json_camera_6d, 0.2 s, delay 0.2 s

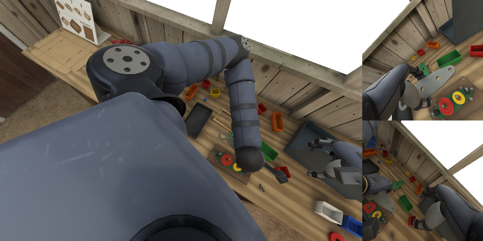R 382 116 392, 0 41 91, 39 -84 38, 60, tips 15 9 124, 24 84 125, 6 85 126, -10 40 65, -22 38 59. L 262 115 575, 1 40 91, -61 72 -32, 53, tips 16 -12 124, 24 -79 125, 7 -81 126, -10 -43 56, -22 -42 51. Base. Head 62 66. Camera 1588, 0 -41 -91
{"right": {"position": [0.382, 0.116, 0.392], "rotation": [-0.923, -0.354, 0.154, 0.386, -0.842, 0.378], "gripper": 0.060, "thumb": [0.015, 0.009, 0.124], "index": [0.024, 0.084, 0.125], "middle": [0.006, 0.085, 0.126], "ring": [-0.010, 0.040, 0.065], "little": [-0.022, 0.038, 0.059]}, "left": {"position": [0.262, 0.115, 0.575], "rotation": [0.789, 0.560, -0.252, -0.614, 0.723, -0.316], "gripper": 0.053, "thumb": [0.016, -0.012, 0.124], "index": [0.024, -0.079, 0.125], "middle": [0.007, -0.081, 0.126], "ring": [-0.010, -0.043, 0.056], "little": [-0.022, -0.042, 0.051]}, "base": [0.000, 0.000, 0.000], "head": [1.082, 1.152]}

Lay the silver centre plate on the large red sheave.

{"right": {"position": [0.382, 0.117, 0.392], "rotation": [-0.923, -0.354, 0.153, 0.385, -0.842, 0.378], "gripper": 0.061, "thumb": [0.015, 0.009, 0.124], "index": [0.024, 0.084, 0.125], "middle": [0.006, 0.085, 0.126], "ring": [-0.010, 0.040, 0.065], "little": [-0.021, 0.038, 0.059]}, "left": {"position": [0.252, 0.152, 0.617], "rotation": [0.841, 0.494, -0.222, -0.542, 0.771, -0.335], "gripper": 0.039, "thumb": [0.016, -0.026, 0.123], "index": [0.024, -0.073, 0.125], "middle": [0.007, -0.075, 0.124], "ring": [-0.011, -0.042, 0.056], "little": [-0.021, -0.042, 0.051]}, "base": [0.000, 0.000, 0.000], "head": [1.082, 1.152]}
